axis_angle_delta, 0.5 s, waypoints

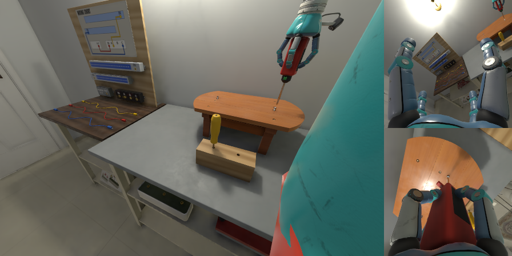R 201 -654 324, 0 1 -100, 9 100 1, 35, tips 0 -24 122, 24 0 122, 0 25 122, -25 0 122. L 450 348 578, 34 -94 -7, -94 -34 5, 126, tips 0 73 123, 73 0 123, 0 -73 123, -73 0 123. Base. Head -49 31. Camera 135 -68 366, 56 -64 -52, -75 -66 0

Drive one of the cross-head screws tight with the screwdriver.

right position: 0.2 0.1 -0.6; rotation: 0.46 0.87 0.15 0.4; gripper: 2.0; thumb: 0.0 2.4 -1.3; index: -3.2 0.0 -2.0; middle: 0.0 -3.3 -2.0; ring: 3.3 0.0 -2.0
left position: 0.1 0.0 0.0; rotation: -0.29 0.94 -0.21 0.1
base: 0.0 0.0 0.0
head: 0.5 0.0
